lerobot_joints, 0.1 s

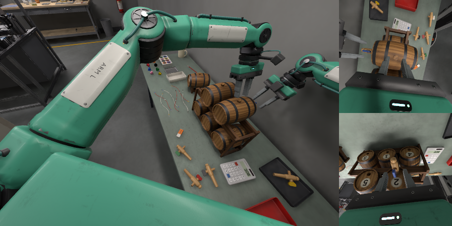R joints 96 49 -100 79 -58 81 -100, 653 -291 262, -14 43 -89, -82 -55 -14, 43. L joints 108 -8 -108 56 135 -83 92, 594 -174 337, -28 -18 -94, -56 83 1, 34. Torso joints 694. Base. Camera 131 17 680, 62 17 -77, 26 -96 0
{"right_j1.pos": 96.1, "right_j2.pos": 49.3, "right_j3.pos": -100.1, "right_j4.pos": 79.0, "right_j5.pos": -58.4, "right_j6.pos": 80.6, "right_j7.pos": -99.9, "right_grip.pos": 39, "left_j1.pos": 107.9, "left_j2.pos": -7.8, "left_j3.pos": -107.8, "left_j4.pos": 56.5, "left_j5.pos": 135.2, "left_j6.pos": -83.2, "left_j7.pos": 92.0, "left_grip.pos": 31, "t1.pos": 693.6, "forward.pos": 0.0, "left.pos": 0.0, "turn_left.pos": 0.0}

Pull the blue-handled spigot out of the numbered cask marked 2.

{"right_j1.pos": 94.2, "right_j2.pos": 48.8, "right_j3.pos": -100.5, "right_j4.pos": 79.9, "right_j5.pos": -59.2, "right_j6.pos": 78.2, "right_j7.pos": -99.5, "right_grip.pos": 39, "left_j1.pos": 107.4, "left_j2.pos": -8.0, "left_j3.pos": -109.0, "left_j4.pos": 57.7, "left_j5.pos": 135.5, "left_j6.pos": -81.2, "left_j7.pos": 92.1, "left_grip.pos": 31, "t1.pos": 694.1, "forward.pos": -0.1, "left.pos": -0.1, "turn_left.pos": 0.0}
